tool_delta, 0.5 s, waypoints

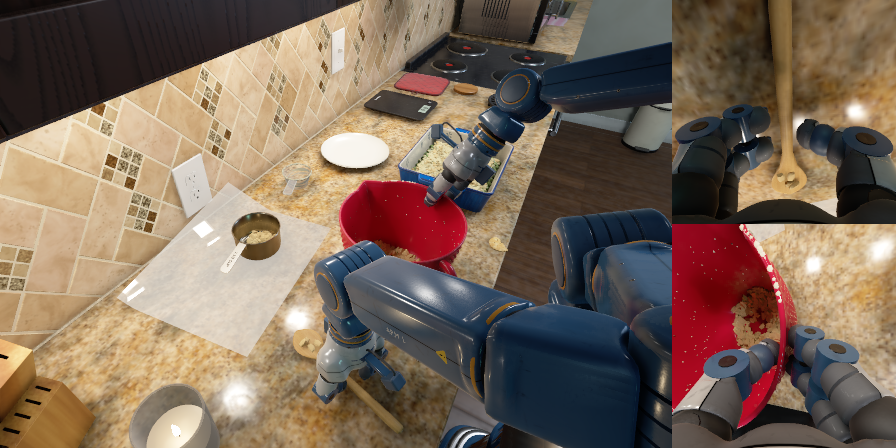R 194 433 581, -51 86 -7, 54 38 75, 2, tips 0 -13 116, 15 11 120, -15 11 120. L 25 550 288, 1 100 0, -70 1 -71, 19, tips 0 22 108, 15 -20 110, -15 -20 109. Camera 1491, 1 66 75, 100 -1 0

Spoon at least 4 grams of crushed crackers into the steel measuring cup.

R500501500500500500498t500506497i501497498m500497499 L497500510499499500502t500501500i500499500m500499500
